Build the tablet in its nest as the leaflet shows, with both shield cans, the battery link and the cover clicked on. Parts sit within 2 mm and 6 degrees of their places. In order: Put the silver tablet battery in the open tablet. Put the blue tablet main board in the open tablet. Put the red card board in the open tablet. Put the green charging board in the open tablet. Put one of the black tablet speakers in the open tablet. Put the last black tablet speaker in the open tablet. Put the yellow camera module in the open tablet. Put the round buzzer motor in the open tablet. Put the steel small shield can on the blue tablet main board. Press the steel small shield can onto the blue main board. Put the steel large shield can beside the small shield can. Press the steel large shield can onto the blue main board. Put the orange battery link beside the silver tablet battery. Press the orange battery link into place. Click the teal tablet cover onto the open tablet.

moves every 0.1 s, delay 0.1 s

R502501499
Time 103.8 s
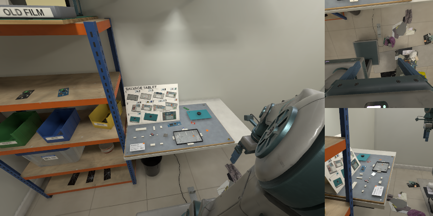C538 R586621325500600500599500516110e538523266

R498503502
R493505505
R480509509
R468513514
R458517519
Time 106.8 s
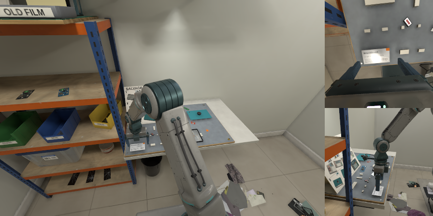C538 R459670377501600500599499516110e501549328

R497509502
hold
hold
hold
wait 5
R502501500
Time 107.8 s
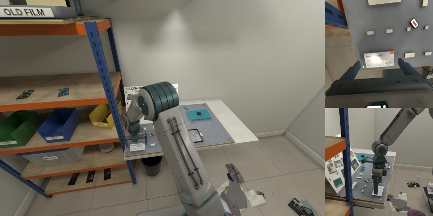C538 R458672378500600500599500516110e500551329

hold
hold
hold
R502506499
R503512499
R503514499
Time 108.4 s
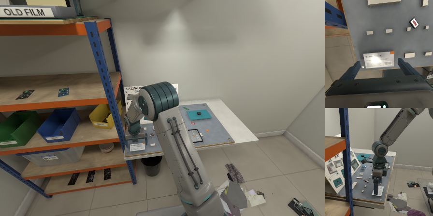C538 R459674378500600500599500516110e499552330

R502511500
R501508499
R501505500
hold
hold
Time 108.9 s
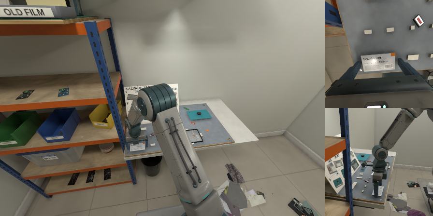C538 R459677378500600500599500516110e498553331

hold
R501501499500500500482
hold
hold
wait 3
R503494500
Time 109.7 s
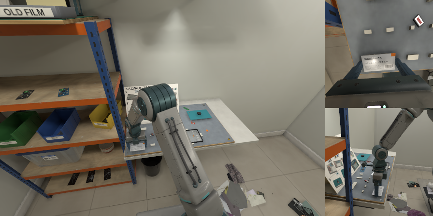C538 R459677378500600500599500516095e498553331

R508487501
R523484505
R540487509
R554492512
R559496512
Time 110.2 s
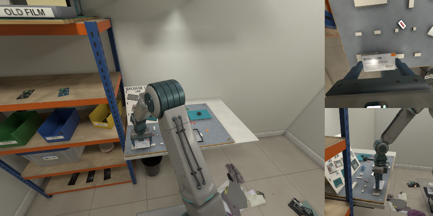C538 R472671381500600500599500516095e507548330

R559500512
R559500513
R560501513
R560501513
R559501512
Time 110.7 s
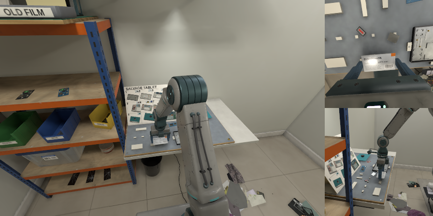C538 R501671387500600500599500516095e522546333

R559501512
R559500512
R558501511
R556501510
R553501509
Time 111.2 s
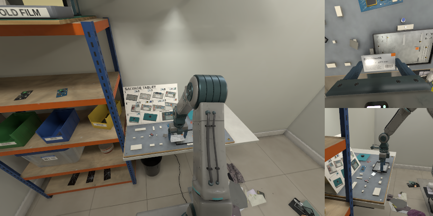C538 R528672392499600499599501516095e534547332

R544503506
R534506503
R523509503
R514510502
hold
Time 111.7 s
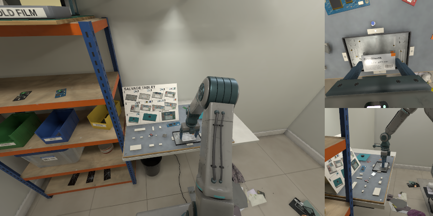C538 R543675394500600500599500516095e541550334

hold
R500501499
hold
hold
hold
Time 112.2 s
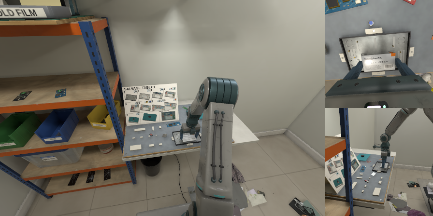C538 R543676394500600500599500516095e541551334

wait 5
R500500498
hold
hold
hold
R500503499
R500505499
R500507498
